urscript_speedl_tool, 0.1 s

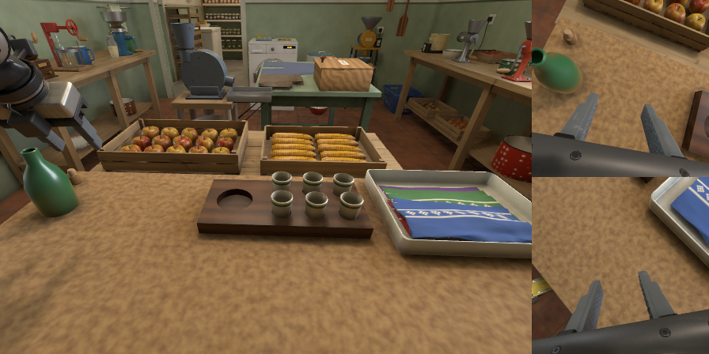R 343 233 167, -36 91 22, 54 0 84, 46. L -345 202 426, -5 87 50, 100 0 10, 55. Base. Head 15 33. Camera 1167, 0 54 84, 100 0 0

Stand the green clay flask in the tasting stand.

speedl(in_tool([0.000, 0.000, 0.000, 0.00, 0.00, 0.00]), a=5) # right
rq_move(148) # right
speedl(in_tool([0.040, -0.180, 0.021, 0.10, 0.00, -0.20]), a=5) # left
rq_move(126) # left
set_base([0.000, 0.000, 0.00])
set_head([0.00, 0.00])
